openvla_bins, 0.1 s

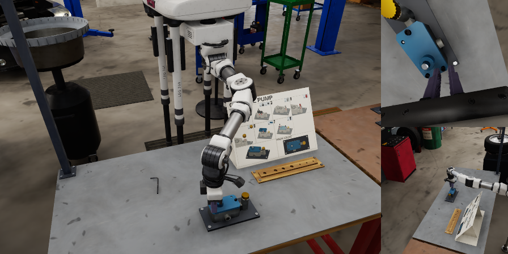R 81 276 997, 4 83 56, 1 56 -83, 16. Base. Camera 872, -3 -83 -55

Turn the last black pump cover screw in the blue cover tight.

128 128 128 126 93 106 38 128 128 128
